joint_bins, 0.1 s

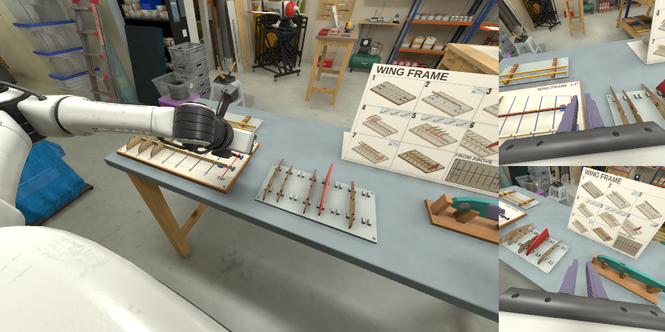R joints 59 78 -40 133 -103 65 27, 480 -242 151, 66 33 -67, 45 -89 1, 20. L joints 91 65 -94 131 -138 74 79, 531 261 71, 74 5 -67, 7 -100 0, 18. Torso joints 326. Base. Head 28 43. Camera 143 39 405, 64 35 -68, 47 -88 0

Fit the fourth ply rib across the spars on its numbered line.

128 128 128 128 128 128 128 39 129 112 128 127 128 139 138 37 127 128 128 128 128 128
